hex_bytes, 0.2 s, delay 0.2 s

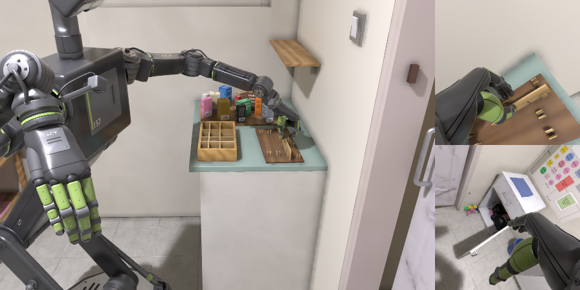R -219 364 492, -1 100 0, 59 0 -81, 96, tips 15 -12 123, 21 106 124, 4 106 125, -13 107 122, -28 104 102. L 271 634 1335, 0 100 1, -100 0 -5, 15, tips 15 -32 124, 23 -62 126, 6 -63 125, -10 -40 66, -21 -39 60. Base. Camera 708, 0 45 89, 100 0 0

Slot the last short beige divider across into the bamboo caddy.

8008008008008008000008008008008008008008008008008008008008008008007FF805815800800800D71800800800800800800800800800800800800800800800800800800
